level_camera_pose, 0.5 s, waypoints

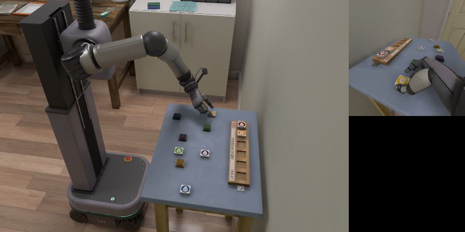R 152 823 1014, 72 68 -12, -17 0 -99, 24, tips 12 14 105, 12 65 105, 6 36 62, -8 34 55. Base. Camera 851, -1 64 76, 100 1 0
R538706504572568488483500401024t500500500i500500500m500500500r500500500 B500500500

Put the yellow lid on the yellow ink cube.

R538710503572568487483500401024
